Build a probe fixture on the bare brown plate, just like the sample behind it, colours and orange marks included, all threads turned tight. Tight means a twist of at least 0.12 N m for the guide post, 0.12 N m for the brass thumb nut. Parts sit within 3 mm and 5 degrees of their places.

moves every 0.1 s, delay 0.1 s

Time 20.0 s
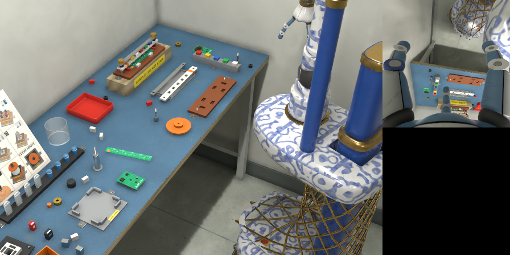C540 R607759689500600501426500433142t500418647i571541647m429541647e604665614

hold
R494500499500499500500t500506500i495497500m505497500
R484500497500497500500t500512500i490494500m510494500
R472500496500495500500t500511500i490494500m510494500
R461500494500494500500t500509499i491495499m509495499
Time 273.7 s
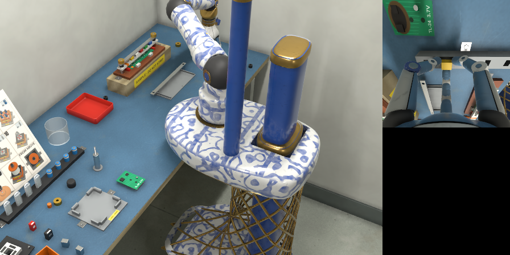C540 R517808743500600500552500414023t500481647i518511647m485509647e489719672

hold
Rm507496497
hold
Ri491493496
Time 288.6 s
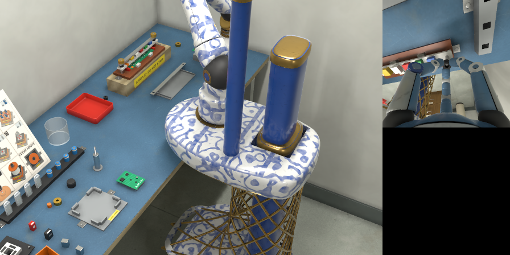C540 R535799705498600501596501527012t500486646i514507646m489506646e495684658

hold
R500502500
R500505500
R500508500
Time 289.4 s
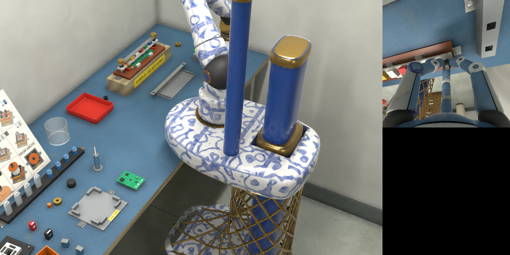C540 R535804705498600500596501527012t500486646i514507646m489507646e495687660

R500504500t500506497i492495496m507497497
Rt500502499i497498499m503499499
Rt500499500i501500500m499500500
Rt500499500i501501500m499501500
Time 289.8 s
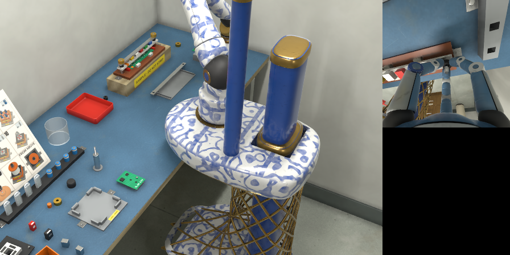C540 R535806705498600501596501527013t500486646i514508646m488507646e496688661

Rt500498500i501501500m498501500
Rt500498500i502501500
Rt500496500i503502500m497502500
Rm496502500
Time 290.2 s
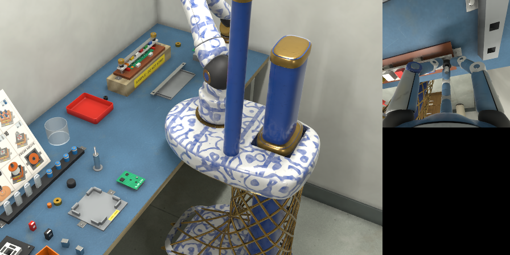C540 R535806705498600501596501527018t500483646i516509647m486508647e496688661

Rt500497500m496502500
hold
Rt500499500
hold
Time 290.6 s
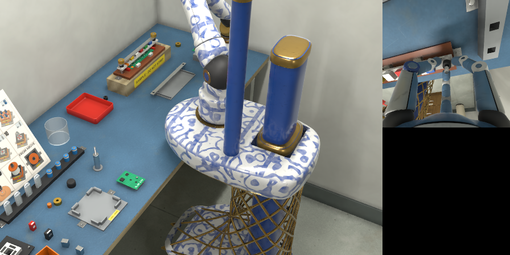C540 R535806705498600501596501527025t500480646i518510647m482510647e496688661

hold
R500495500t500499500
R500489500
R500482500
R498477500e495489489
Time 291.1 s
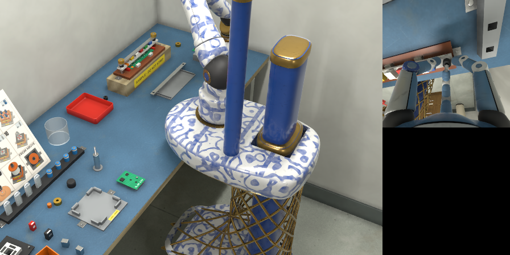C540 R535803705498600501596501527026t500479646i518510647m482510647e495685659

R492475499500498500500e491488486
R482477498500495500500
R468485496500491500500
R457493495499488499500
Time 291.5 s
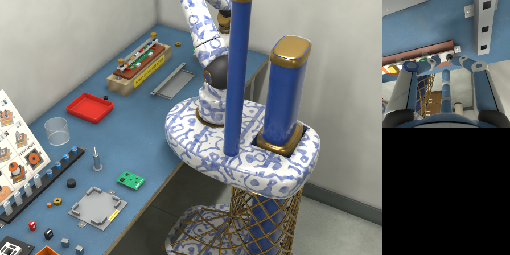C540 R530793704498600501595501532026t500479646i518510647m482510647e491680651

R451497495499487499500
R449499495500487500500
R450500495500487500500
R450500495499486500500
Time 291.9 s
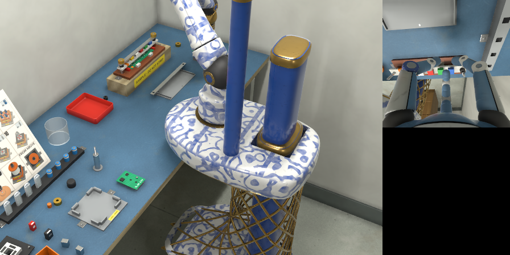C540 R509792701499600501587500549026t500479646i518510647m482510647e482678643

R450501495499486500500
R453503495500487500500
R463504496500490500500e484505489
R475505497500494500500
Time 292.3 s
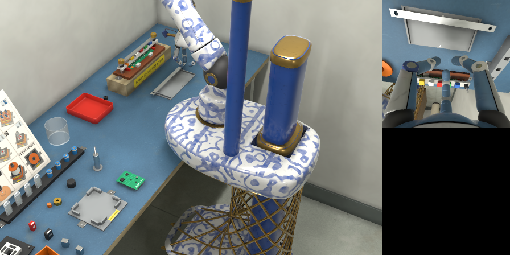C540 R489792699500600500576500565026t500479646i518510647m482510647e475679637

R487504499500497500500
hold
hold
hold
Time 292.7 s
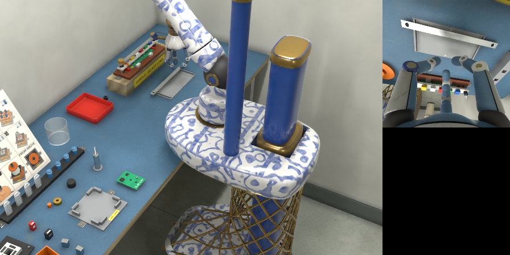C540 R484794698500600500573500568026t500479646i518510647m482510647e473680636

B498503500
B491509500
B482516500
B476521500
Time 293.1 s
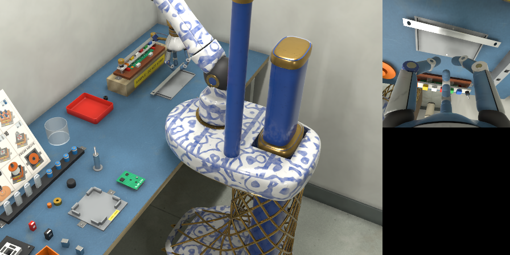C540 R486794694500600500573500568026t500479646i518510647m482510647e475680631

R500499499 B475522500
B479519500
B486512500
hold
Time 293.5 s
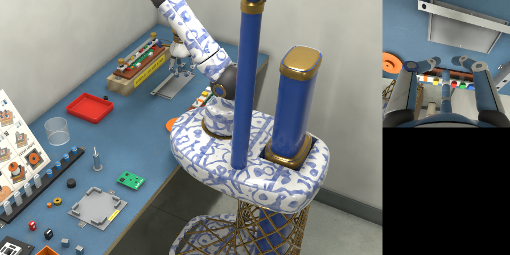C540 R489793682500600500573500568026t500479646i518510647m482510647e478680620

hold
hold
hold
hold
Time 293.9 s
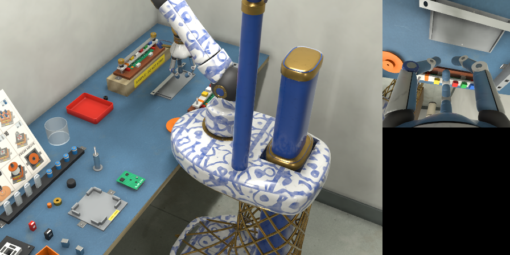C540 R490794682500600500573500568026t500479646i518510647m482510647e479680620

hold
R491500494500502500500
R480500487501505500500
R468499480502509499500
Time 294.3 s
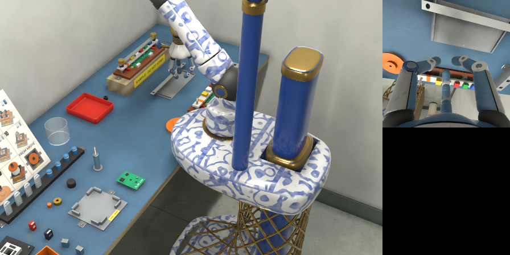C540 R486794680500600501575500566026t500479646i518510647m482510647e477679617

R460500476502511499500
R454500476502513499500
R451500480502513499500
R448500487502513499500
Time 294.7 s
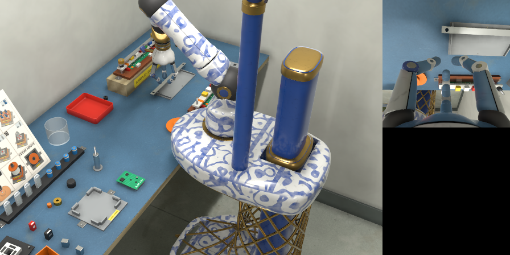C540 R467794670502600504586496551026t500479646i518510647m482510647e469680604

R448500493502512500500
R448500498502511500500
R447501501502511500500e478525488
R448505504502510500500e479529493
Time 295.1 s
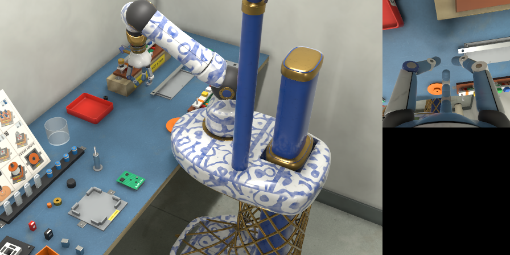C540 R445794668504600506593494536026t500479646i518510647m482510647e459689597

R451509506502509501500e482530500
R455513507502508501500
R458516507502507501500
R460519507501506501500
